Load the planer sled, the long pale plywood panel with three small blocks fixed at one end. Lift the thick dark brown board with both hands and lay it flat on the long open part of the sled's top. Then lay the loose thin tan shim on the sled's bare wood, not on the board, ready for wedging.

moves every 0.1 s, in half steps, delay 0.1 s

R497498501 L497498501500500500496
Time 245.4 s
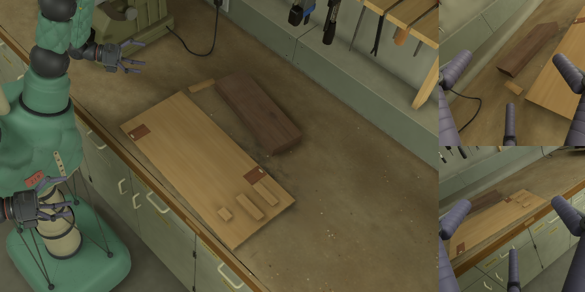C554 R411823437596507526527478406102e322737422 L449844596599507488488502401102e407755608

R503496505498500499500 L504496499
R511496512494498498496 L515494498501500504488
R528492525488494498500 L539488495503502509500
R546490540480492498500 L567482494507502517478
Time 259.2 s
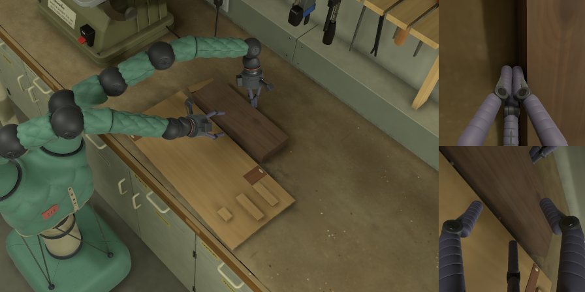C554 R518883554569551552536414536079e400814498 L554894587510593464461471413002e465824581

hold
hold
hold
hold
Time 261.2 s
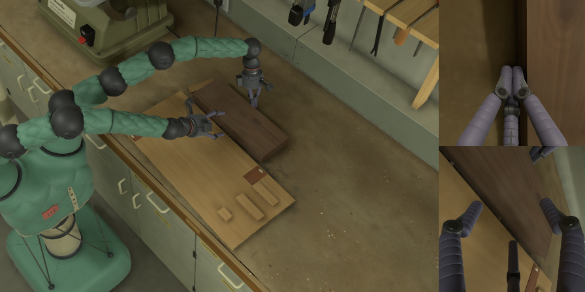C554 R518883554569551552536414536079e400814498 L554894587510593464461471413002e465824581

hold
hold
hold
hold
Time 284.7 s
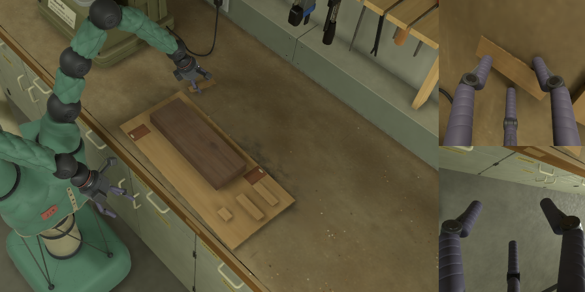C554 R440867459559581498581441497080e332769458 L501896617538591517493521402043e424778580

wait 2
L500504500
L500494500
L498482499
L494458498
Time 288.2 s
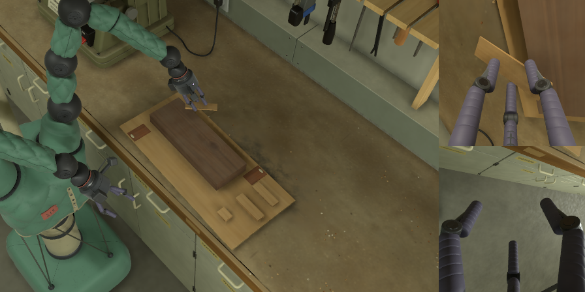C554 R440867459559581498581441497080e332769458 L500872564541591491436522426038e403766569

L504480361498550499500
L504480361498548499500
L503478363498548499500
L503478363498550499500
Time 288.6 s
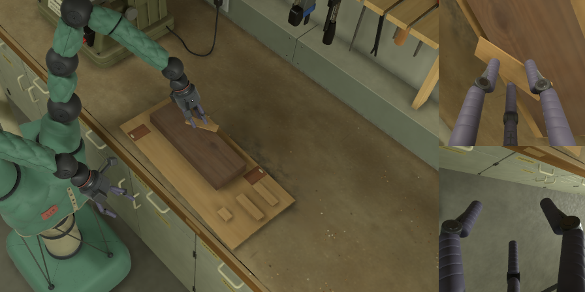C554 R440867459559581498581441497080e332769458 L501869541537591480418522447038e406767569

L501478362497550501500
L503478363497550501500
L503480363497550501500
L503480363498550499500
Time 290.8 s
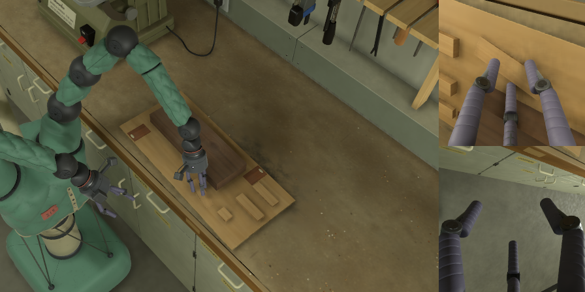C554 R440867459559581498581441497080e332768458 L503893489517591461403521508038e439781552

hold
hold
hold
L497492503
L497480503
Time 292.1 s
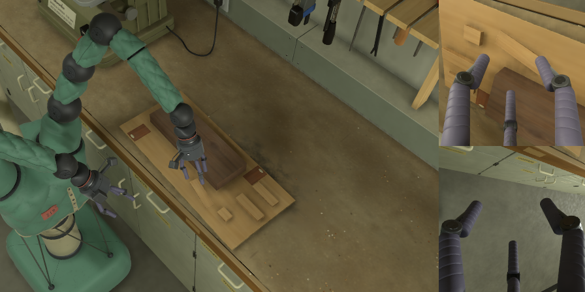C554 R440867459559581498581441497080e332768458 L500870491527591468405530504068e422770559

L482436511510492487500
L489456507507494490500
L492474504
L496486501501498498503
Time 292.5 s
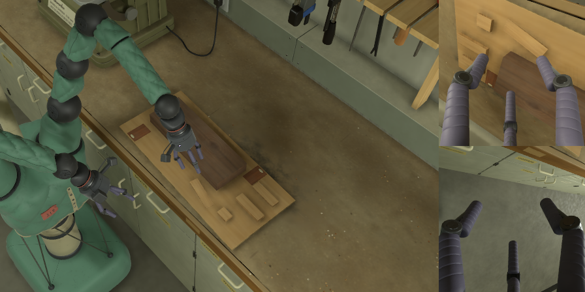C554 R440867459559581498581441497080e332768458 L497859493536590475407538502068e416768562

L496492501500500500500
hold
hold
hold
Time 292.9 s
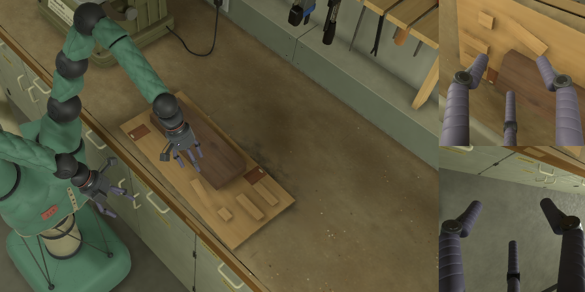C554 R440867459559581498581441497080e332768458 L497859493536590475407538502071e416768562

hold
hold
hold
hold
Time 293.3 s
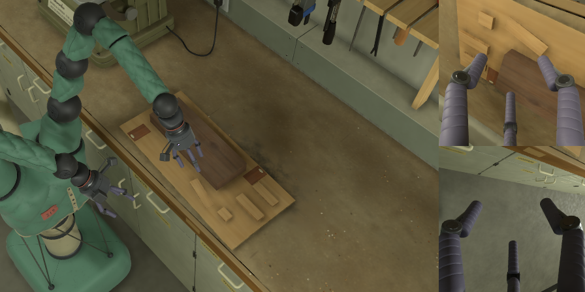C554 R440867459559581498581441497080e332768458 L497858493536590475407538502071e416768562

hold
hold
hold
hold
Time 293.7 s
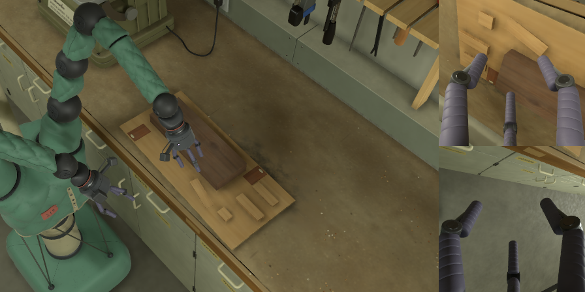C554 R440867459559581498581441497080e332768458 L497859493536590475407538502071e416768562

done
